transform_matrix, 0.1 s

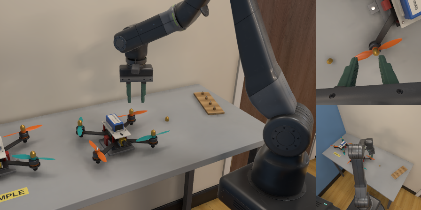R 533 199 118, 0 0 -100, 45 89 0, 36. Camera -379 734 624, 74 -51 -45, -56 -83 3
matrix: -0.893 0.451 0.001 0.533 0.451 0.893 0.003 0.199 0.001 0.003 -1.000 0.118; gripper: 0.036

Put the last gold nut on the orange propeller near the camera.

matrix: -0.994 0.111 -0.002 0.529 0.111 0.994 0.003 0.155 0.002 0.003 -1.000 0.104
